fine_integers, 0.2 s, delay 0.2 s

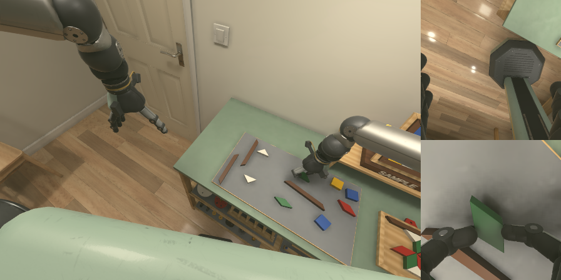R 495 -333 39, 1 0 -100, 32 -95 0, 22, tips 0 -22 129, 23 92 138, 0 18 131, -23 89 140. L 427 287 321, 0 0 -100, 0 -100 0, 126, tips 0 76 145, 23 -74 147, 0 -74 147, -23 -74 147. Base. Camera 127 12 732, 57 10 -82, 17 -99 0
49507,-33259,3886,-30984,-5051,-98,2250,0,-2243,12900,2303,9241,13768,0,1776,13084,-2303,8855,14027,42660,28727,32089,-31415,-6,39,12610,0,7572,14487,2303,-7406,14655,0,-7406,14655,-2303,-7406,14655,0,0,0

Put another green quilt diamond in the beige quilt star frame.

47617,-36010,5619,-31398,-522,-80,781,0,-1899,12782,2303,9128,13777,0,1177,12882,-2303,9160,13857,42668,28745,32088,-31419,-4,23,12610,0,7572,14487,2303,-7406,14655,0,-7406,14655,-2303,-7406,14655,-5,-5,2
